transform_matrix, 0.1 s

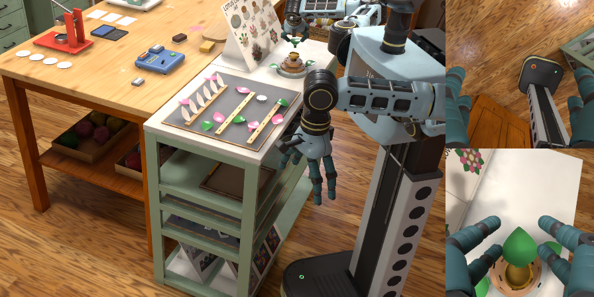R 8 -755 1003, -34 -55 -77, -91 41 10, 39, tips 19 -28 131, 19 27 131, -19 28 131, -19 -28 131. L 430 348 1190, 0 0 -100, 24 -97 0, 112, tips 19 66 131, 19 -66 131, -19 -66 131, -19 66 131. Base. Camera 855 1163 1918, -22 -78 -59, -97 25 3
right matrix: -0.259 -0.905 -0.337 0.008 -0.729 0.412 -0.546 -0.755 0.633 0.104 -0.767 1.003; gripper: 0.039; thumb: 0.019 -0.028 0.131; index: 0.019 0.027 0.131; middle: -0.019 0.028 0.131; ring: -0.019 -0.028 0.131
left matrix: 0.970 0.244 0.000 0.430 0.244 -0.970 -0.004 0.348 -0.001 0.004 -1.000 1.190; gripper: 0.112; thumb: 0.019 0.066 0.131; index: 0.019 -0.066 0.131; middle: -0.019 -0.066 0.131; ring: -0.019 0.066 0.131
base: 0.000 0.000 0.000

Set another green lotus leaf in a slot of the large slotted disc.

right matrix: -0.373 -0.850 -0.371 -0.019 -0.611 0.526 -0.591 -0.787 0.698 0.006 -0.716 0.971; thumb: 0.019 -0.028 0.130; index: 0.019 0.028 0.130; middle: -0.019 0.022 0.130; ring: -0.019 -0.023 0.130
left matrix: 0.970 0.244 -0.001 0.430 0.244 -0.970 -0.003 0.348 -0.002 0.003 -1.000 1.190
